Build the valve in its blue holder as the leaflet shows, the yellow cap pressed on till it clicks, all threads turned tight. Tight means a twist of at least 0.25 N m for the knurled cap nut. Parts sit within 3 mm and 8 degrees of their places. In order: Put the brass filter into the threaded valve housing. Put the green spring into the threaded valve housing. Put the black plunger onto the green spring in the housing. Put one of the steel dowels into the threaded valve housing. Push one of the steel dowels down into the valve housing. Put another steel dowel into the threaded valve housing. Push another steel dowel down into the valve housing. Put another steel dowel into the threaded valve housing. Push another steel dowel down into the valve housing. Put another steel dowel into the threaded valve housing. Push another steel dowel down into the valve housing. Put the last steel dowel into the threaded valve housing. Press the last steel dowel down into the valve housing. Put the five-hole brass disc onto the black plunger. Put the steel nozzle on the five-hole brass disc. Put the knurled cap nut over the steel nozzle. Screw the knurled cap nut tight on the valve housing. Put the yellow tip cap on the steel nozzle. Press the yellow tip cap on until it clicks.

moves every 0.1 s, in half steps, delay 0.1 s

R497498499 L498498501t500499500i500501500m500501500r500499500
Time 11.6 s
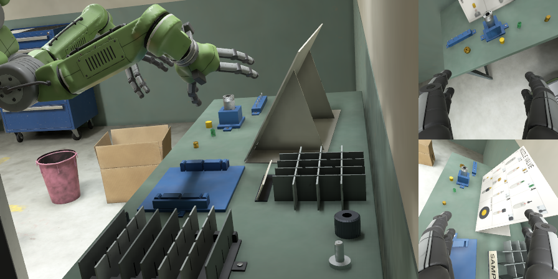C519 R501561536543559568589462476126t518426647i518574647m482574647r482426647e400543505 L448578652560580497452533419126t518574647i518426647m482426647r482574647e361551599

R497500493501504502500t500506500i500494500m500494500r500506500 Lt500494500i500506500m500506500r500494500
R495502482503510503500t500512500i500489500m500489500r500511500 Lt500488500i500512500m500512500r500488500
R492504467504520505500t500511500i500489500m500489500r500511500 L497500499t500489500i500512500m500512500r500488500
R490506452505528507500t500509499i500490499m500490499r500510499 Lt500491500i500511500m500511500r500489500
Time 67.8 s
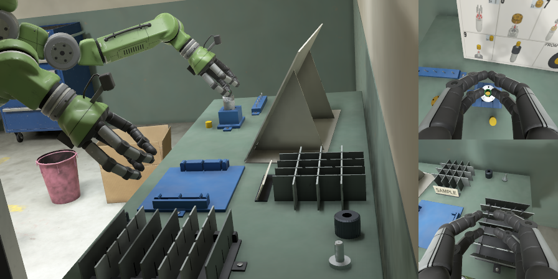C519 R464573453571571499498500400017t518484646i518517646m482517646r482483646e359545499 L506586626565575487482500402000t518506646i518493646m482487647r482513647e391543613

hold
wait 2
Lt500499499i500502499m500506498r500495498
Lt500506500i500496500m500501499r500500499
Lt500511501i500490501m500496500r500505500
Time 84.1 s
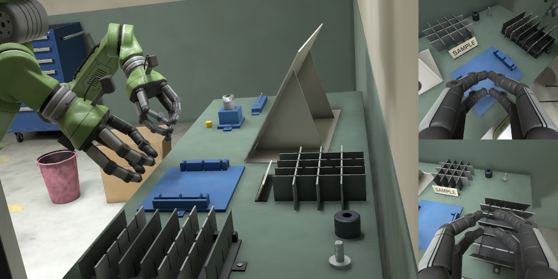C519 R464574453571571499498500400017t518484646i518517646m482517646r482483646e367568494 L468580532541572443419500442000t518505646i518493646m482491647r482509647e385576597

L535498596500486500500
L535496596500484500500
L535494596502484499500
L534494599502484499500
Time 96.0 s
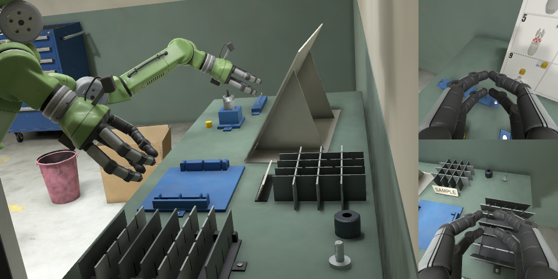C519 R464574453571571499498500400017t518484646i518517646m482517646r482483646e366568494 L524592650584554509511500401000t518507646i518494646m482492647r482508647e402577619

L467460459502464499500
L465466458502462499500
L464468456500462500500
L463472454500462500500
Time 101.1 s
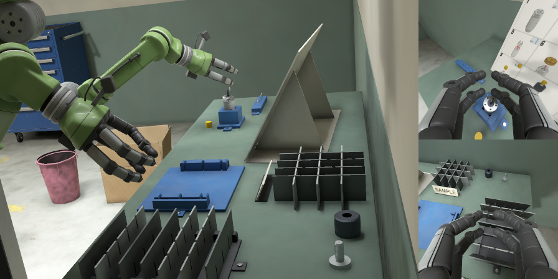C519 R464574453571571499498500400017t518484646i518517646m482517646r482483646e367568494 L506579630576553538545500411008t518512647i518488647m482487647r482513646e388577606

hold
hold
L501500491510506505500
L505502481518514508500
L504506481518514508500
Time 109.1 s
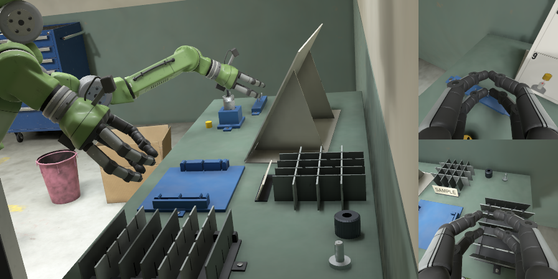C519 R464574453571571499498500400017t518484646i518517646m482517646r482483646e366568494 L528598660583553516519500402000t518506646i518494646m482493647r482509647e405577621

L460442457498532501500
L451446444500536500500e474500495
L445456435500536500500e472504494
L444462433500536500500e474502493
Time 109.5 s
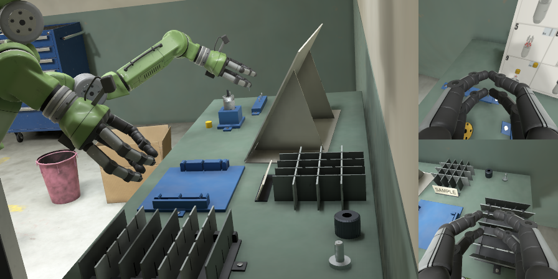C519 R464574453571571499498500400017t518484646i518517646m482517646r482483646e367568494 L520586651585553497497500400000t518506646i518494646m482493646r482509646e400575621

L444468433500538500500
L444472433498538501500t500498499i500504498
L450480442498532501500
L461494455498524501500
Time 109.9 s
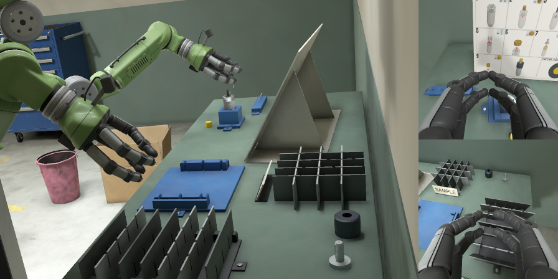C519 R464574453571571499498500400017t518484646i518517646m482517646r482483646e367568494 L508579636581553475471500404000t518506646i518494646m482493646r482509646e394576619

L476510471498516501500i500503499
L489520487500508500500
L497518497
L498510501
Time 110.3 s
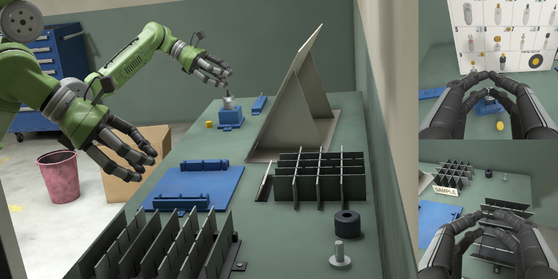C519 R464574453571571499498500400017t518484646i518517646m482517646r482483646e367568494 L502580629578553465459500409000t518507646i518493646m482493646r482509646e390576618

hold
hold
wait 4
L500500500t500497499i500504498
hold
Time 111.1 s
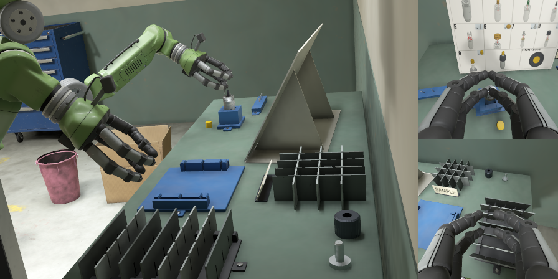C519 R464574453571571499498500400017t518484646i518517646m482517646r482483646e367568494 L502582629577553465459500409000t518507646i518493646m482493646r482509646e390577617

L500502500
L498502501
L497502499t500498499
L497502499
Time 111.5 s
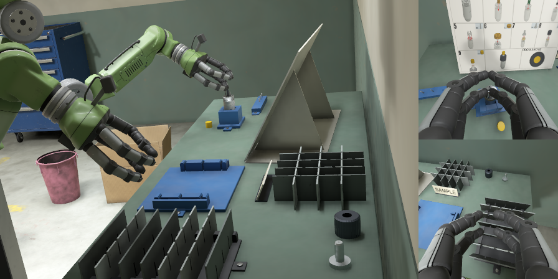C519 R464574453571571499498500400017t518484646i518517646m482517646r482483646e367568494 L503582629577553465459500409000t518506646i518493646m482493646r482509646e390577617

L498502501
hold
L498500501
hold
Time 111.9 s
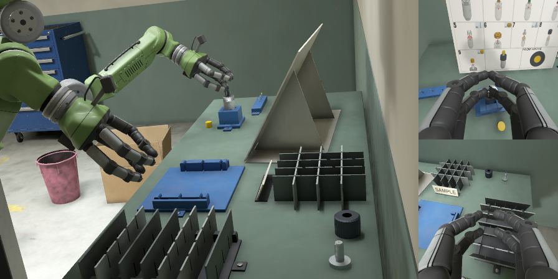C519 R464574453571571499498500400017t518484646i518517646m482517646r482483646e367568494 L503583629577553465459500409000t518506646i518493646m482493646r482509646e390577617

hold
hold
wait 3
Lt500499499i500503499m500504499
Lt500502499i500499499m500500499r500499499
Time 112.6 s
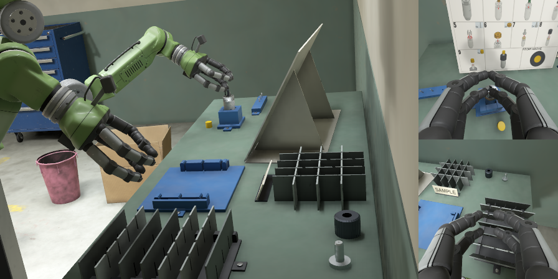C519 R464574453571571499498500400017t518484646i518517646m482517646r482483646e367568494 L503583629577553465459500409000t518506646i518493646m482493646r482509646e390577617

Lt500505500i500495500m500496500r500502500
Lt500506501i500494501m500495500r500503500
Lt500504501i500495501m500495500r500503500
Lm500497500
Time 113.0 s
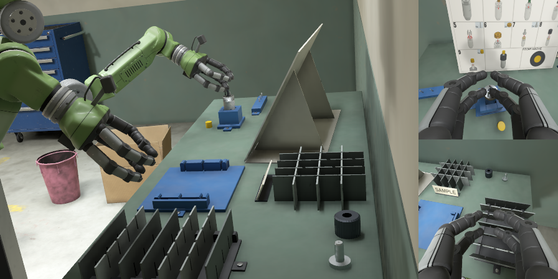C519 R464574453571571499498500400017t518484646i518517646m482517646r482483646e367568494 L503583629577553465459500409007t518512647i518489646m482489646r482511646e390577617

hold
hold
L498490501
L498482501
L498478501
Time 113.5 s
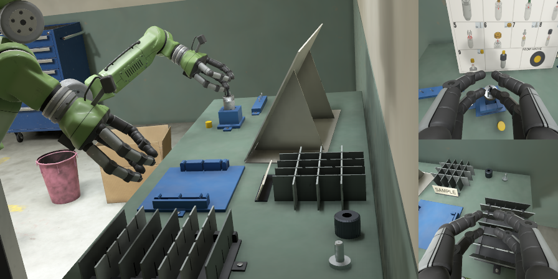C519 R464574453571571499498500400017t518484646i518517646m482517646r482483646e367568494 L503582629577553465459500409009t518513647i518487647m482487646r482513646e390577617

L497480499500502500500
L497488499
hold
hold
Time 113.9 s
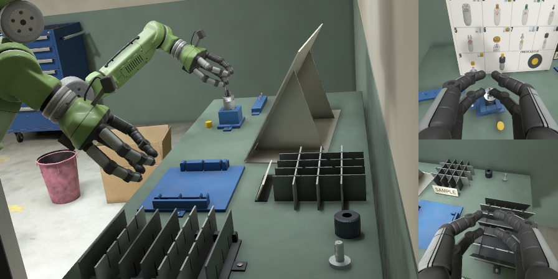C519 R464574453571571499498500400017t518484646i518517646m482517646r482483646e367568494 L503579629577553465458500409009t518513647i518487647m482487646r482513646e391576618

hold
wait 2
L492500490509506496500
L487502482519512493500
L487504483521512492500
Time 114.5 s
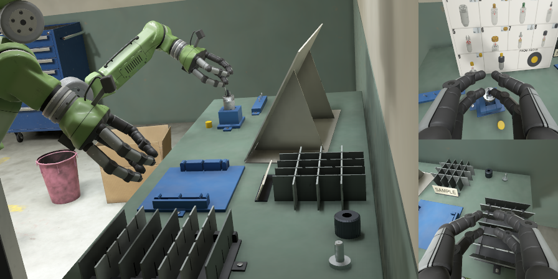C519 R464574453571571499498500400017t518484646i518517646m482517646r482483646e367568494 L502579627577553465455505411009t518513647i518487647m482487646r482513646e391576618

L491504488516510492500
L495504493509508495500
hold
L498500501500500500500
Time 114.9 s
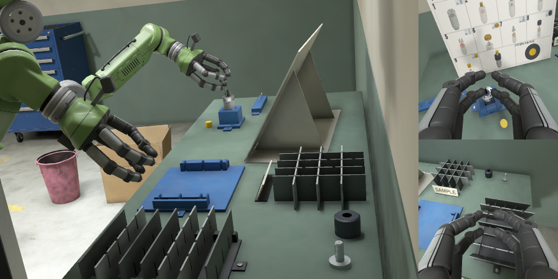C519 R464574453571571499498500400017t518484646i518517646m482517646r482483646e367568494 L500580625577553465450516415009t518513647i518487647m482487646r482513646e389578616

hold
hold
L498500501
L498502501
L498502501
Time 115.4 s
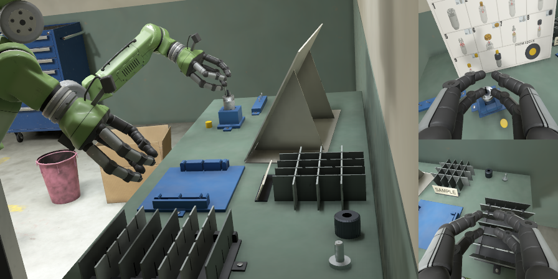C519 R464574453571571499498500400017t518484646i518517646m482517646r482483646e367568494 L500580625577553465450516415009t518513647i518487647m482487646r482513646e389578616

L497502499
L496504500
L496506501
L496508501
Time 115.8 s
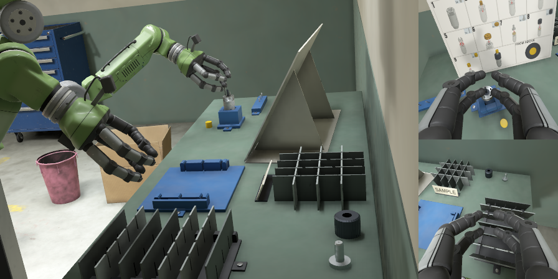C519 R464574453571571499498500400017t518484646i518517646m482517646r482483646e367568494 L500581625577553465450516415009t518513647i518487647m482487646r482513646e388578616

L498512501m500500501
Lm500500501
hold
hold
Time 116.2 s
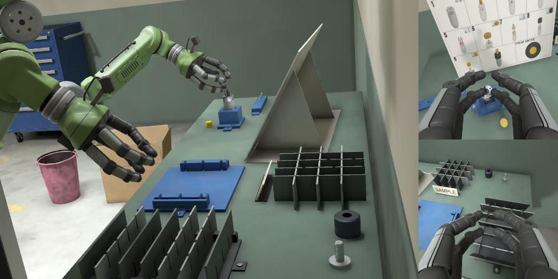C519 R464574453571571499498500400017t518484646i518517646m482517646r482483646e367568494 L500582625577553465450516415009t518513647i518487647m482488646r482513646e388578616

hold
L498510501
L498516501m500499501
L498518501
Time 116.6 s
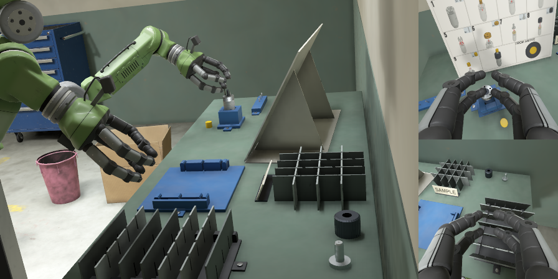C519 R464574453571571499498500400017t518484646i518517646m482517646r482483646e367568494 L500582625577553465450516415009t518513647i518487647m482488646r482513646e388578616

L498522501
L498524501m500498501
L499528503
L499532503
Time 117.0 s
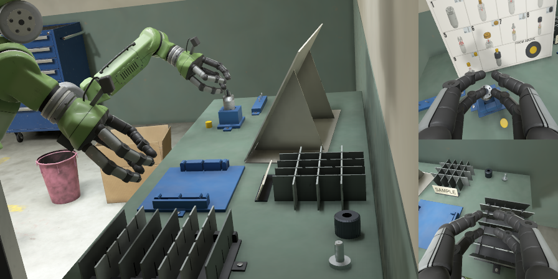C519 R463573452571571499498500400017t518484646i518517646m482517646r482483646e367568494 L500582625578552465451517415009t518513647i518487647m482489646r482513646e388579615

L501534502m500497502
L501536502
L501540502
hold
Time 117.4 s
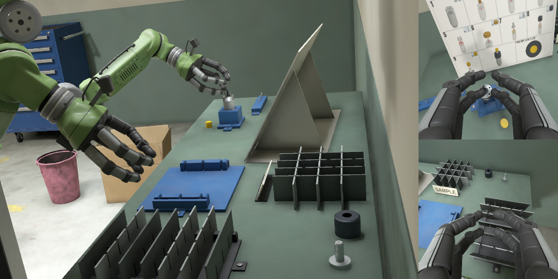C519 R463573452571571499498500400017t518484646i518517646m482517646r482483646e367568494 L500583625578552465451518415009t518513647i518487647m482488646r482513646e387579615

Lm500498503
Lm500499503
hold
Lm500499502
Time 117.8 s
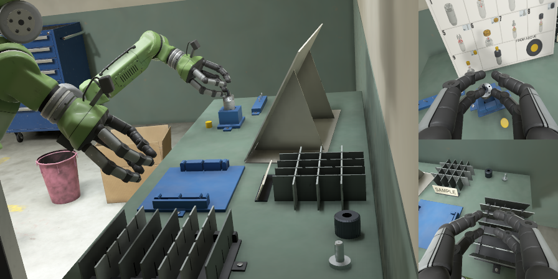C519 R463573452571571499498500400017t518484646i518517646m482517646r482483646e367568494 L500585625578552466451518415009t518513647i518487647m482487647r482513646e387580615

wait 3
L501528502
L501532502m500500501
L501536502
hold
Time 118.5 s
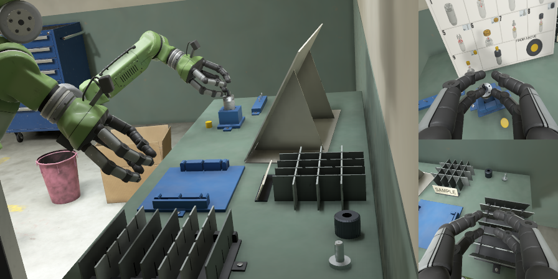C519 R463573452571571499498500400017t518484646i518517646m482517646r482483646e367568494 L500585625578552466451518415009t518513647i518487647m482487647r482513646e387580615

Lm500500501
hold
hold
L501512502
L503492503496498506500
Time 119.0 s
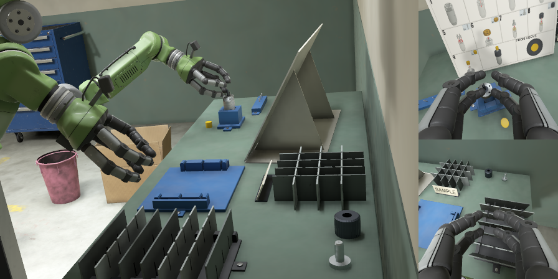C519 R463573452571571499498500400017t518484646i518517646m482517646r482483646e367568494 L500585625578552466451518415009t518513647i518487647m482487647r482513646e387580615

L516468520493486505500
L528454541492476501500m500499500
L538478560492470501500m500500499
L546512575492468501500
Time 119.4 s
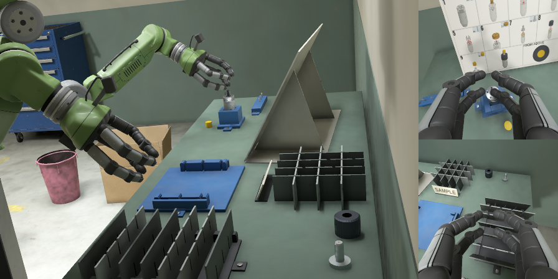C519 R464574453571571499498500400017t518484646i518517646m482517646r482483646e367568494 L504580630580553471458513410009t518513647i518487647m482487648r482513646e390577617

L550532581492468501500
L552538581492468501500
L552540579492466501500
L551540577494466500500
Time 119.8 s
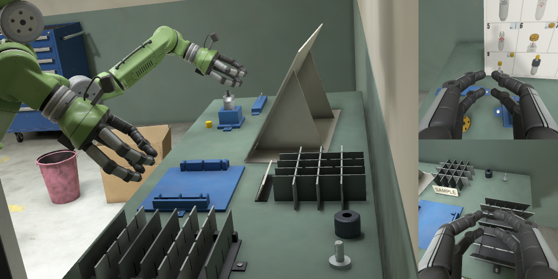C519 R464573453571571499498500400017t518484646i518517646m482517646r482483646e367568494 L515585647584553487480506402009t518513647i518487647m482487647r482513646e398576621

L548538574494468500500
L543538567494472500500
L529536549497480499500
L515532528499488498500
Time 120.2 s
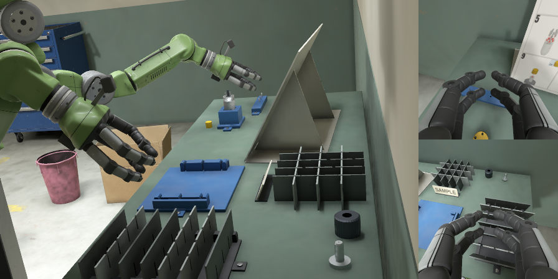C519 R464573453571571499498500400017t518484646i518517646m482517646r482483646e366568494 L527594663584554502503500400009t518513647i518487647m482487647r482513646e407574626

L504520511500494500500
hold
hold
hold
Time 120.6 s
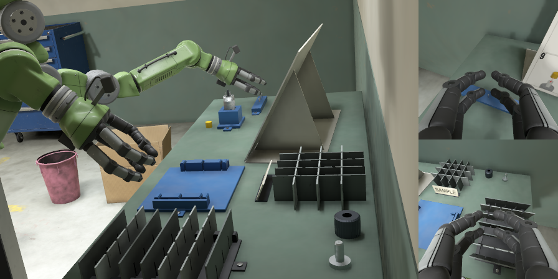C519 R464573453571571499498500400017t518484646i518517646m482517646r482483646e366568494 L529598667584554507508500400009t518513647i518487647m482487647r482513646e409574627

hold
hold
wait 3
L499504498
L501512497
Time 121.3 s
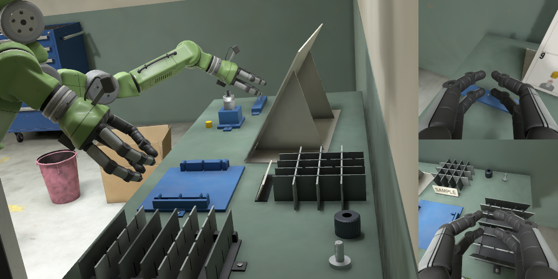C519 R464573453571571499498500400017t518484646i518517646m482517646r482483646e367568494 L529598667584553507508500400009t518513647i518487647m482487647r482513646e408575627

L500514500
L498514501501500497500
L497512499
L497510499
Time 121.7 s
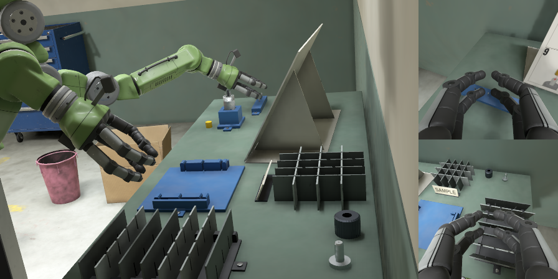C519 R464574453571571499498500400017t518484646i518517646m482517646r482483646e367568494 L529602667585553507508500400009t518513647i518487647m482487647r482513646e408576627

L497506499
L497504499
hold
hold
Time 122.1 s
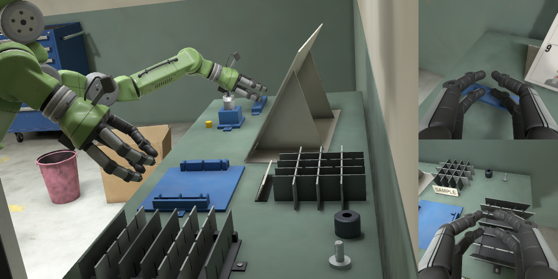C519 R464573453571571499498500400017t518484646i518517646m482517646r482483646e366568494 L529604667585553507508500400009t518513647i518487647m482487647r482513646e408576627

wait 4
Lt500495500i500505500m500506500r500496500
hold
Lt500495500i500505500m500506500r500496500
Lt500495500i500505500m500505500r500495501
L498492501t500499500i500501500m500502499r500499500
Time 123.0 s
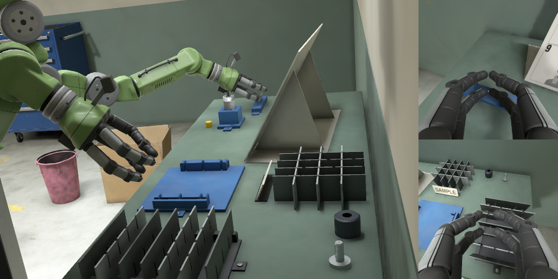C519 R464574453571571499498500400017t518484646i518517646m482517646r482483646e366568494 L529604667585553507508500400000t518508647i518492647m482492647r482510647e408576627

L498480501t500498498i500504498m500505497r500496498
L497464499t500498498
L496452495500502500500
L488446479500504500500
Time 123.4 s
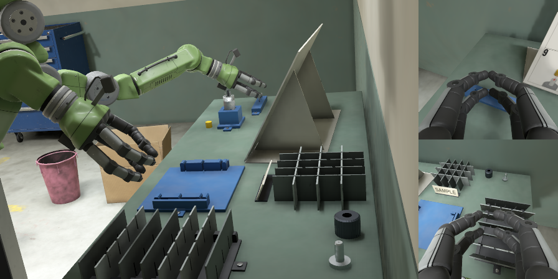C519 R464574453571571499498500400017t518484646i518517646m482517646r482483646e366568494 L529600667585553507508500400000t518507646i518493646m482493646r482509647e408575627

L477440457500506500500
L465442436500508500500
L457450420500508500500
L454462413500508500500
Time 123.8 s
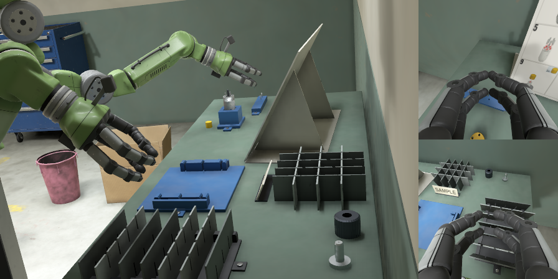C519 R464574453571571499498500400017t518484646i518517646m482517646r482483646e366568494 L525588659585553504504500400000t518507646i518493646m482493646r482509647e404574624

L453466411498508501500e457512467
L453468411498510501500e458510469
L454472413500510500500e459506471
L460482423500508500500e462506474
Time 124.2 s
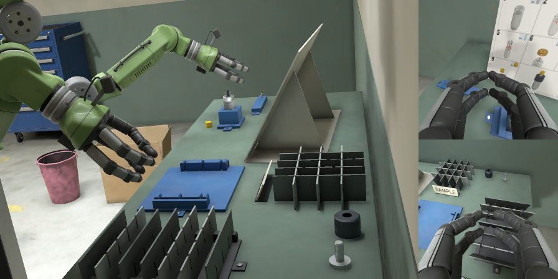C519 R464574453571571499498500400017t518484646i518517646m482517646r482483646e367568494 L514580639585553499498500400000t518507646i518493646m482493646r482509647e394576616

L469498441498506501500
L479510463498504501500
L490520485
L497518497
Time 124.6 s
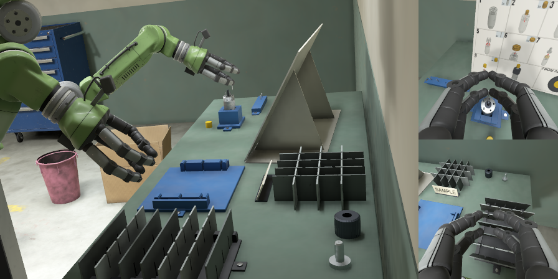C519 R464574453571571499498500400017t518484646i518517646m482517646r482483646e367568494 L508579626585553495494500400000t518507646i518493646m482493646r482509647e387578611

L498510501
hold
hold
L498498501
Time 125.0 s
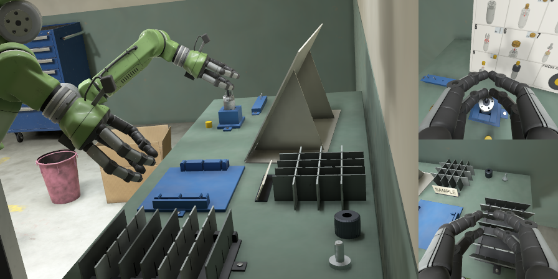C519 R464574453571571499498500400017t518484646i518517646m482517646r482483646e367568494 L507581626585553495494500400000t518507646i518493646m482493646r482509647e386579611

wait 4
L498500501
L501502502
L501504502
L498504501
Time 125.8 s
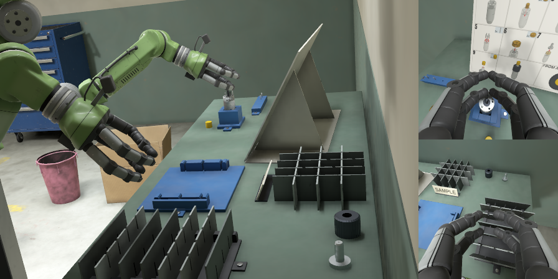C519 R464574453571571499498500400017t518484646i518517646m482517646r482483646e367568494 L508582626585553495494500400000t518507646i518493646m482493646r482509647e386579611

hold
L498502501
L498502501
L498502501
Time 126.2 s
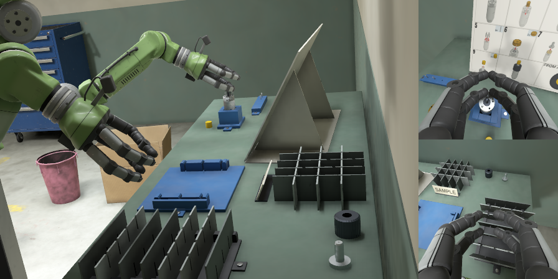C519 R464574453571571499498500400017t518484646i518517646m482517646r482483646e367568494 L508583626585553495494500400000t518507646i518493646m482493646r482509647e386579611

hold
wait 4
Lt500499500i500502499m500503499
Lt500502500i500499499m500500499r500499499
Lt500505500i500495500m500496500r500502500
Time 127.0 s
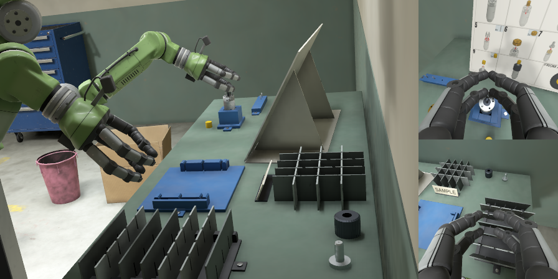C519 R464574453571571499498500400017t518484646i518517646m482517646r482483646e367568494 L508583626585553495494500400000t518507646i518493646m482493646r482509647e386579611

Lt500505500i500494500m500495500r500503500
Li500495501m500495501
Lr500502500
Lm500499500
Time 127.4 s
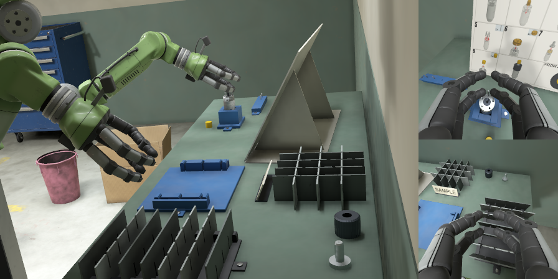C519 R464574453571571499498500400017t518484646i518517646m482517646r482483646e367568494 L508583626585553495494500400008t518512646i518488646m482488647r482512646e386579611

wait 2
L498492501500494500500
L498484501500486500500
L497484499500478500500
L497488499500472500500
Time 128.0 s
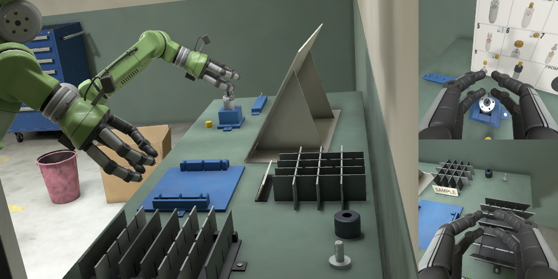C519 R464574453571571499498500400017t518484646i518517646m482517646r482483646e367568494 L508582626585553499499500400009t518512646i518488647m482488646r482513646e386579610

L497490499502468499500
L497492499502468499500
L499492498500472500500
L499492498500476500500
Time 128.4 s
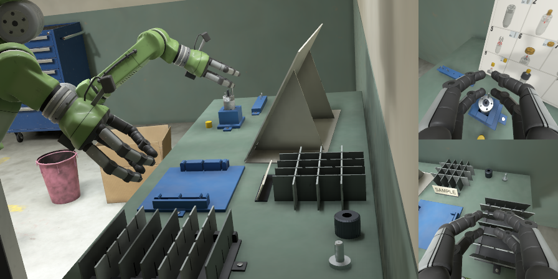C519 R464574453571571499498500400017t518484646i518517646m482517646r482483646e367568494 L508580626583553518521500402009t518512646i518487647m482488646r482513646e386578608

L498496501500484500500
L498498501
L498498501
hold
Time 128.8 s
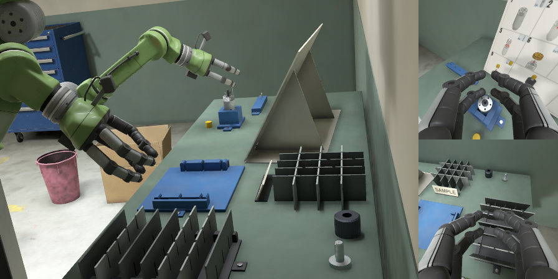C519 R464574453571571499498500400017t518484646i518517646m482517646r482483646e367568494 L508579627580553528533500406009t518512646i518487647m482488646r482513646e387577607

hold
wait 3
L495500508490494497500
L491502516482488492500
L491504516480486493500
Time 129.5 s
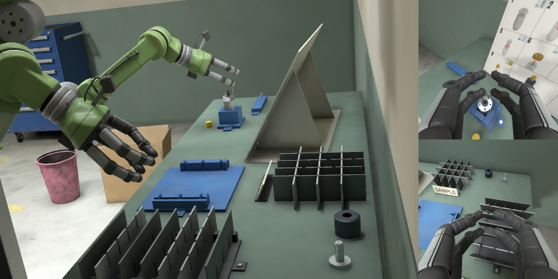C519 R464574453571571499498500400017t518484646i518517646m482517646r482483646e367568494 L507579627580553528535497406009t518512646i518487647m482488646r482513646e387577607

L492506512483488494500
L494504507
L497502503497498499500
hold
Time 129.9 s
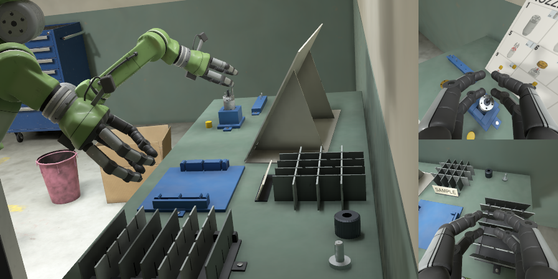C519 R464574453571571499498500400017t518484646i518517646m482517646r482483646e367568494 L506580630580553528542485410009t518512646i518487647m482488646r482513646e385578607

hold
L499500498
L499502498
L498504501
hold
